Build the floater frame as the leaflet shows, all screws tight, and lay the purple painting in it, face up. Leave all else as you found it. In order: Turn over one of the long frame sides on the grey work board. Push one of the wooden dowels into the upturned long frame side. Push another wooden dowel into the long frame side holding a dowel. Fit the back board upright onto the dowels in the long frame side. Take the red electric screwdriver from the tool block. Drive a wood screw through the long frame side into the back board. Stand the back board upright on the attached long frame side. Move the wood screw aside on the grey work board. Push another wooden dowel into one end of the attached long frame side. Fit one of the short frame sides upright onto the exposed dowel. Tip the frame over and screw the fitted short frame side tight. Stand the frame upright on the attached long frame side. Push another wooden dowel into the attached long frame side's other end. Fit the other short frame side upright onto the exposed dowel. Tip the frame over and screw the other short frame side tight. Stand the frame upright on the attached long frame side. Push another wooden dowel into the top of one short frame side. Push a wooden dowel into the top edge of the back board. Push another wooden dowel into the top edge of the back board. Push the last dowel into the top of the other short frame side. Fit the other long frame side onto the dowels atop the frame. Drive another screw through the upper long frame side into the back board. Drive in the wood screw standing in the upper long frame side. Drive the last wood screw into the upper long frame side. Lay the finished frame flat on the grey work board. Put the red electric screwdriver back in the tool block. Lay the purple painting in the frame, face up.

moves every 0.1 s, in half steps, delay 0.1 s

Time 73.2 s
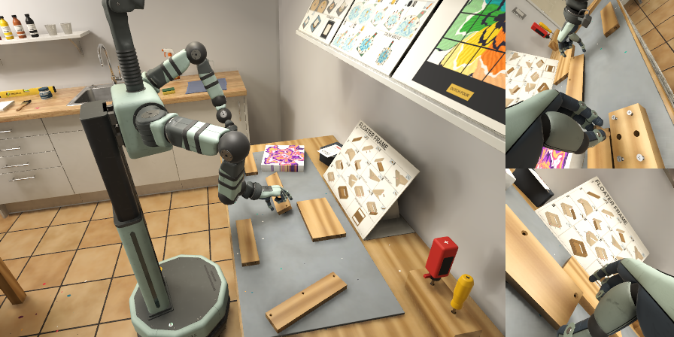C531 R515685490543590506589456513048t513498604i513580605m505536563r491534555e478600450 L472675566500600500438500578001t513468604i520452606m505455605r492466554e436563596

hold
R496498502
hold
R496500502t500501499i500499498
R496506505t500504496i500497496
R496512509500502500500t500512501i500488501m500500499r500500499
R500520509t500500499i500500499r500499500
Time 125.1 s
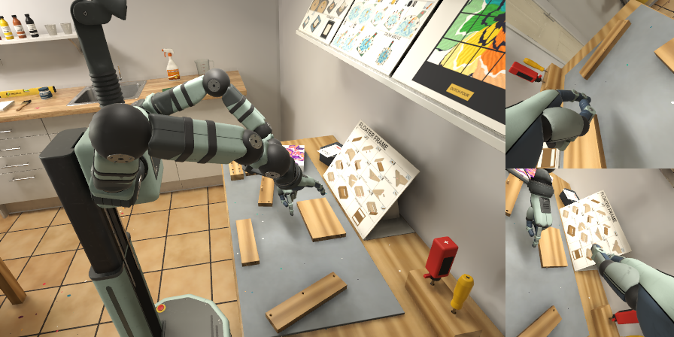C531 R519622409500600500573500569023t549585564i521619583m504623592r485615588e442545364 L518670469500600500451500587000t527434579i524408602m505466554r491468549e464570509

Rt495490511i502485512m500440514r503458516
Rt489484515i502481514m501412485r505422496
Rt483484512i501482512m501428455r506424463
Rt484488506i501487507m501465453r504455451
Rt491493503i500492503
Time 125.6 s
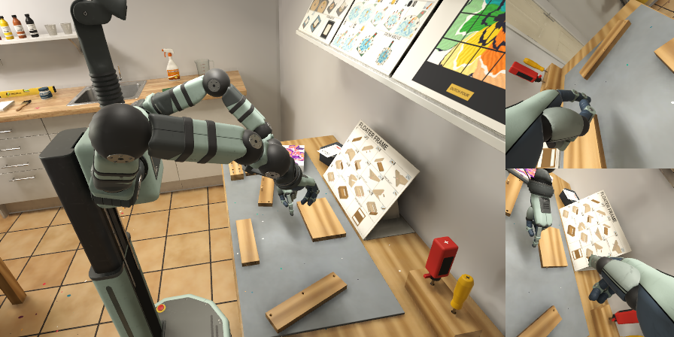C531 R519622409500600500573500569000t537573577i524600598m504539582r490542586e442545364 L518670469500600500451500587000t527434579i524408602m505466554r491468549e464570509

Rt496498500i500496501
Rt499498501m500501495r500500495
R503508505t500499500m500501496r500501497 L501502511500496500500
R512528514500498500500 L509508534500488500500
R525550525500496500500t500499500 L520516558500480500500
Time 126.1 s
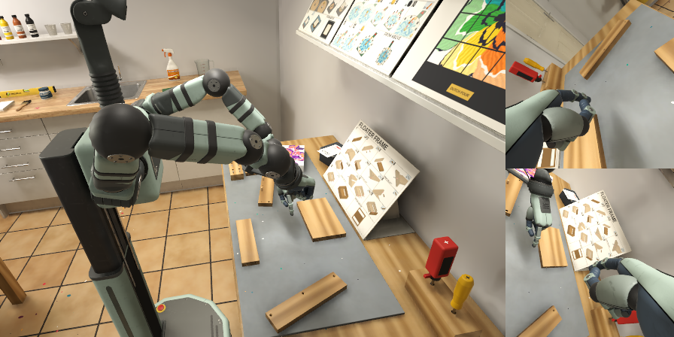C531 R519623409500600500573500569000t528566579i524592602m505534555r492531550e443546364 L518670470500600500450500587000t527434579i524408602m505466554r491468549e464570509

R536570533500494500500 L527522576500474500500
R541580537499492498500 L531528588500470500500
R540582535499492498500 L531528590500468500500
R538580536499494498500 L530526589502468499500
R537580535502494499500 L529524587501468497500
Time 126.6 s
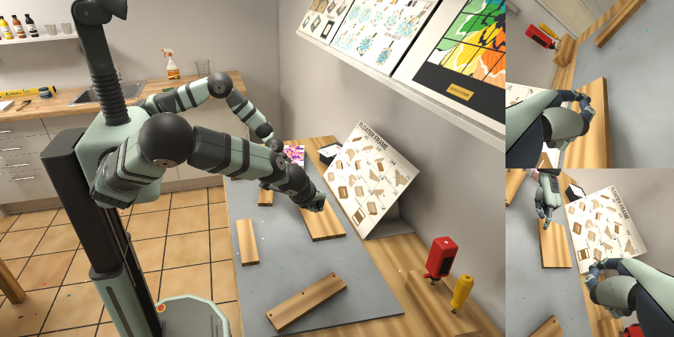C531 R528641417499600500569501573000t528565579i524592602m505534554r492532550e459554371 L525676488499600500432500573000t527434579i524408602m505466554r491468549e465575518

R540578535502494499500 L528524585499468498500
R540580535499492498500 L531526588500468500500
R540580535499492498500 L530524581502470499500
R540580535501494497500 L522520566502476499500
R539580534502494499500 L512512543500484500500
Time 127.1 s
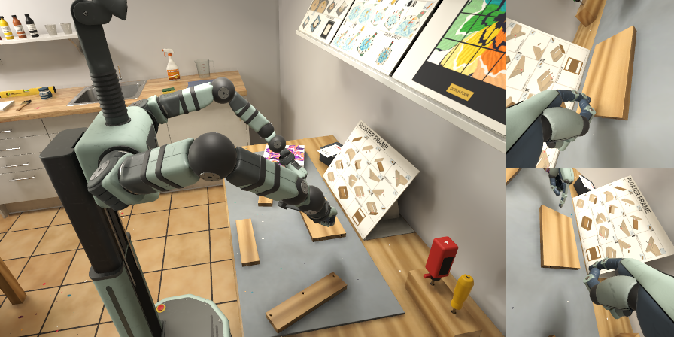C531 R540662426499600500564501577000t528565579i524592602m505534554r492532550e474570382 L534683511500600500414500551000t527434579i524408602m505466554r491468549e466583527

R539580534500494500500
R533574532499494498500 L500498504
R528558526501494497500
R518538517
R507516510 L495498498
